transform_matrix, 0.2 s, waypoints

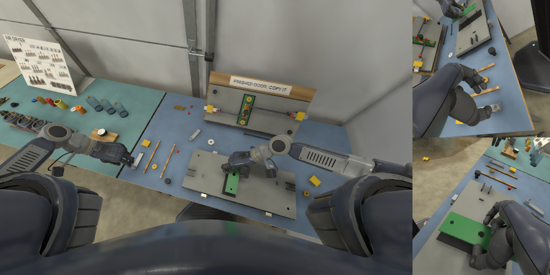R 259 -119 83, -33 8 -94, 26 97 0, 26, tips 17 19 107, 16 75 108, 6 45 63, -10 42 56, -22 42 51. L 303 360 108, 0 0 -100, 0 100 0, 32, tips 15 -24 124, 24 -70 125, 6 -70 125, -10 -40 66, -22 -39 60. Base. Head 0 60. Camera 99 1 692, 50 0 -87, 0 -100 0
right matrix: -0.908 0.260 -0.328 0.259 0.246 0.966 0.084 -0.119 0.339 -0.005 -0.941 0.083; gripper: 0.026; thumb: 0.017 0.019 0.107; index: 0.016 0.075 0.108; middle: 0.006 0.045 0.063; ring: -0.010 0.042 0.056; little: -0.022 0.042 0.051
left matrix: -1.000 0.000 -0.003 0.303 0.000 1.000 -0.001 0.360 0.003 -0.001 -1.000 0.108; gripper: 0.032; thumb: 0.015 -0.024 0.124; index: 0.024 -0.070 0.125; middle: 0.006 -0.070 0.125; ring: -0.010 -0.040 0.066; little: -0.022 -0.039 0.060
base: 0.000 0.000 0.000
head: 0.001 1.049

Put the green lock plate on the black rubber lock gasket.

right matrix: -0.887 0.251 -0.386 0.259 0.229 0.968 0.104 -0.118 0.400 0.004 -0.916 0.073; gripper: 0.011; thumb: 0.017 0.028 0.104; index: 0.017 0.066 0.105; middle: 0.006 0.044 0.064; ring: -0.010 0.042 0.057
left matrix: -1.000 0.000 -0.003 0.302 0.000 1.000 -0.001 0.360 0.003 -0.001 -1.000 0.108; thumb: 0.015 -0.023 0.124
head: 0.002 1.047
